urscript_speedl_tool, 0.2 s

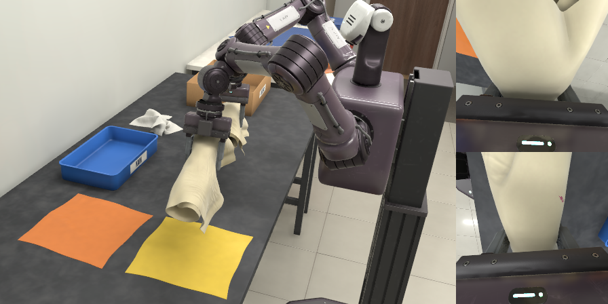R 38 623 1434, 0 100 0, -100 0 10, 64. L -28 601 1117, -8 97 -25, 98 3 -17, 67. Base. Camera 845, 3 45 89, 100 -6 0

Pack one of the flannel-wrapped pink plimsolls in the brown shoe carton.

speedl(in_tool([-0.004, 0.001, 0.000, 0.00, 0.00, 0.00]), a=5) # right
rq_move(128) # right
speedl(in_tool([0.007, -0.002, 0.000, 0.00, 0.00, 0.00]), a=5) # left
rq_move(123) # left
set_base([0.000, 0.000, 0.00])
